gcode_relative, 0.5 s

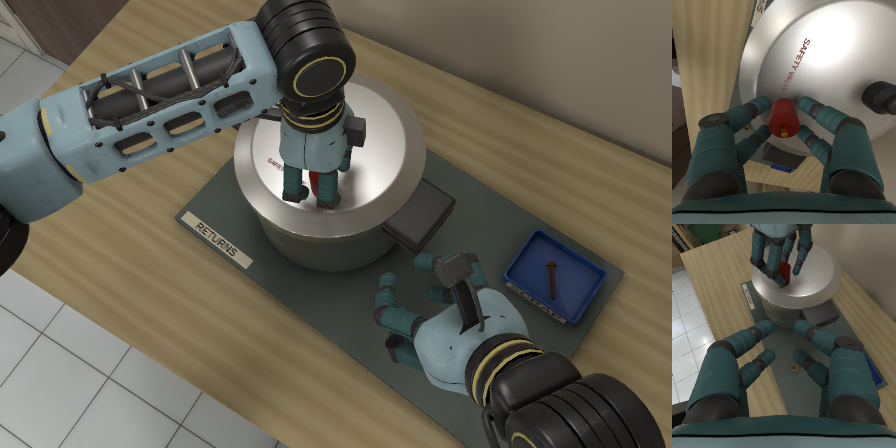R 509 -18 274, 36 65 -67, 87 -49 0, 20, tips 19 -18 131, 19 18 131, -19 18 131, -19 -18 131. L 597 141 206, 0 0 -100, 96 29 0, 27, tips 19 22 131, 19 -22 131, -19 -22 131, -19 22 131. Base. Camera 344 -61 807, 32 24 -92, 51 -86 -5

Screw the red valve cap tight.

T1 G91 G1 X0.0 Y0.0 Z0.0 A0.0 B0.0 C0.0 S19.5
T2 G91 G1 X0.3 Y-0.1 Z0.4 A0.1 B-0.1 C53.4 S26.2
